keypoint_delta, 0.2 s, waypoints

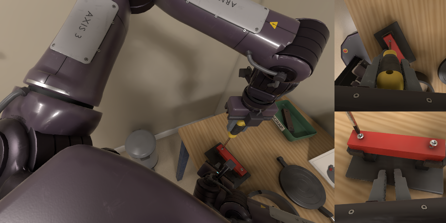R 208 622 184, 49 69 54, 74 0 -67, 13. L 216 422 250, 0 100 0, 100 0 -2, 33. Base. Camera 1507, 0 81 59, 100 0 0

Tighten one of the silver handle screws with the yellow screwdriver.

R502507499498502498499502499 L498500500461500517539500483 B500500500
